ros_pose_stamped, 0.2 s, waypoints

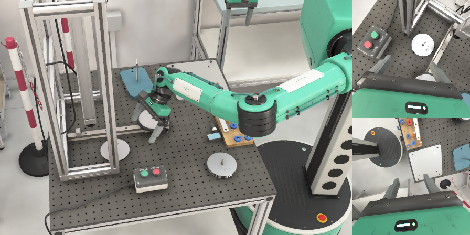R 394 -104 313, 3 6 -100, 99 15 4, 68. L 726 267 112, 40 28 -87, 56 -83 -1, 110. Base. Camera 652 1314 1231, -2 -70 -71, -100 -1 4
right_pose: {position: {x: 0.3943, y: -0.1037, z: 0.3126}, orientation: {x: -0.653, y: -0.757, z: -0.031, w: 0.008}}
right_gripper: {position: 0.0679}
left_pose: {position: {x: 0.7261, y: 0.2666, z: 0.1122}, orientation: {x: -0.925, y: -0.282, z: -0.241, w: 0.078}}
left_gripper: {position: 0.1100}
base: {forward: 0.0000, left: 0.0000, turn_left: 0.000}

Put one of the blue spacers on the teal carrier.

right_pose: {position: {x: 0.3907, y: -0.0273, z: 0.2554}, orientation: {x: -0.749, y: -0.656, z: -0.090, w: 0.023}}
right_gripper: {position: 0.0558}
left_pose: {position: {x: 0.7988, y: 0.2689, z: 0.0649}, orientation: {x: -0.926, y: -0.280, z: -0.241, w: 0.074}}
